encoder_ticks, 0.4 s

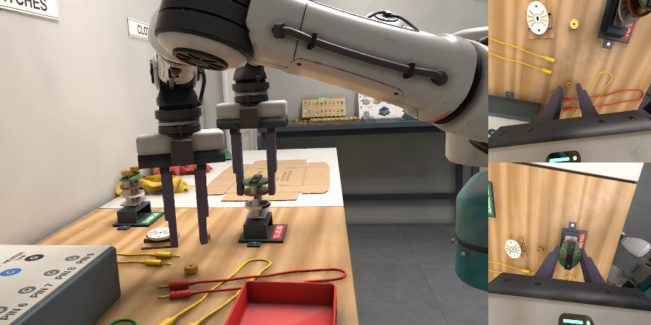R joints 114 -1 -109 65 -61 84 -53, 499 34 94, 0 0 -100, -91 -40 0, 49. L joints 117 42 -117 93 -71 82 -2, 495 242 61, 0 0 -100, -73 -69 0, 34. Torso joints 253. Base. Camera 15 770 294, 56 -81 -17, -83 -56 -6
3340,2038,810,2791,1358,3002,1442,49,3375,2529,722,3102,1244,2978,2023,34,253,0,0,2048

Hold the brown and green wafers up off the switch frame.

3362,2034,828,2766,1371,3039,1431,45,3375,2529,722,3103,1243,2978,2023,34,253,0,0,2048
